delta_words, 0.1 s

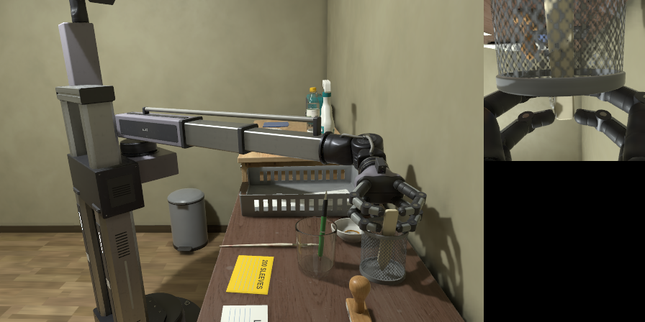R 241 279 553, -15 26 -95, 99 0 -16, 21, tips 18 -19 130, 18 18 130, -18 18 130, -18 -19 130. Camera 402, -1 27 96, 100 6 0

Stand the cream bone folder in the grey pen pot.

R away 1 tipaway 0 open 10t500494500i500506499m500505499r500494499
